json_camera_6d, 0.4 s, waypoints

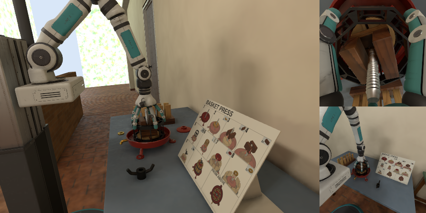R -64 80 1024, 6 96 26, -50 -19 84, 158, tips 0 -88 146, 83 -27 147, 51 70 147, -51 71 147, -84 -28 147. Base. Camera 470, -7 -96 -26
{"arm": {"position": [-0.064, 0.080, 1.024], "rotation": [-0.861, 0.183, -0.475, -0.505, -0.189, 0.842], "gripper": 0.158, "thumb": [0.000, -0.088, 0.146], "index": [0.083, -0.027, 0.147], "middle": [0.051, 0.070, 0.147], "ring": [-0.051, 0.071, 0.147], "little": [-0.084, -0.028, 0.147]}, "base": [0.000, 0.000, 0.000]}

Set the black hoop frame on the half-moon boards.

{"arm": {"position": [-0.064, 0.082, 1.024], "rotation": [-0.861, 0.181, -0.476, -0.505, -0.187, 0.843], "gripper": 0.158, "thumb": [0.000, -0.089, 0.146], "index": [0.083, -0.027, 0.148], "middle": [0.052, 0.070, 0.148], "ring": [-0.052, 0.071, 0.148], "little": [-0.085, -0.028, 0.147]}, "base": [0.000, 0.000, 0.000]}
